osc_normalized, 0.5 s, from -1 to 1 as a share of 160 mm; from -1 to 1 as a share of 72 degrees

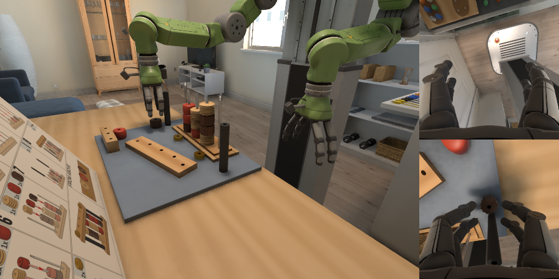R 443 -204 858, -1 0 -100, -19 -98 0, 44, tips 18 -30 147, 18 30 147, -18 30 146, -18 -30 147. L 142 196 808, 0 0 -100, -26 -97 0, 126, tips 18 74 147, 18 -74 147, -18 -74 147, -18 74 147. Base. Camera 665 528 1095, -47 -77 -43, -85 52 0

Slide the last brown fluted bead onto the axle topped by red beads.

[0.002, 0.000, -0.148, 0.000, 0.000, 0.000, 0.67, 0.000, 0.086, 0.000, 0.000, -0.077, 0.000, 0.000, -0.067, 0.006, 0.000, 0.083, 0.000, 0.000, 0.000, 0.000, 0.000, 0.000, 0.000, -1.00, 0.000, 0.000, 0.000, 0.000, 0.000, 0.000, 0.000, 0.000, 0.000, 0.000, 0.000, 0.000, 0.000, 0.000, 0.000]
